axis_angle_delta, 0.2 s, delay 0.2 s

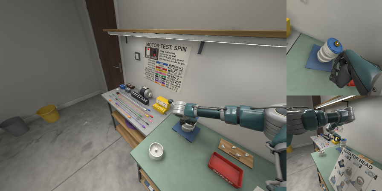R 570 -289 164, 1 -1 -100, 42 -91 1, 4, tips 17 33 106, 19 59 108, 6 45 63, -10 42 56, -22 41 51. Base. Head 0 35. Camera 142 -4 707, 82 0 -58, 0 -100 0

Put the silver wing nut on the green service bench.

position: -1.9 2.0 -9.1; rotation: 0.14 0.06 -0.99 3.4; gripper: 0.0; thumb: 0.0 0.6 -0.3; index: 0.1 -0.9 -0.5; middle: 0.0 0.0 0.0; ring: 0.0 -0.1 0.0; little: 0.1 -0.1 0.1
base: 0.0 0.0 0.0
